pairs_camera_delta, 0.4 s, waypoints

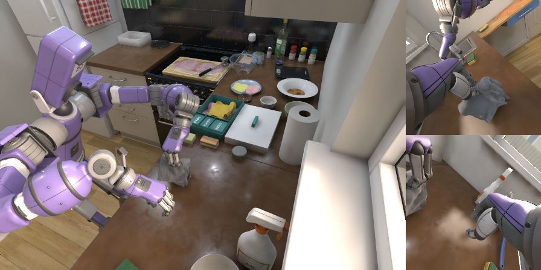R -131 216 705, 13 76 64, 97 3 -24, 28, tips 15 25 124, 21 69 125, 4 69 125, -13 69 121. L -108 100 830, 1 83 55, 39 -51 77, 0, tips 15 -37 125, 21 -50 126, 3 -48 126, -13 -47 121. Base. Camera 754, -5 -75 -66

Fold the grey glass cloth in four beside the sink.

R: position x=+0 y=+0 z=+0 grip=+1 thumb thumb_x=+0 thumb_y=-1 thumb_z=+0 index index_x=+0 index_y=+0 index_z=+0 middle middle_x=+0 middle_y=+1 middle_z=+0 ring ring_x=+0 ring_y=+0 ring_z=+0 | L: position x=+0 y=+1 z=+1 rotation rx=+0.0 ry=+0.1 rz=-0.1 thumb thumb_x=+6 thumb_y=-40 thumb_z=-21 index index_x=-3 index_y=+24 index_z=-12 middle middle_x=+2 middle_y=+12 middle_z=-7 ring ring_x=+0 ring_y=-1 ring_z=+0
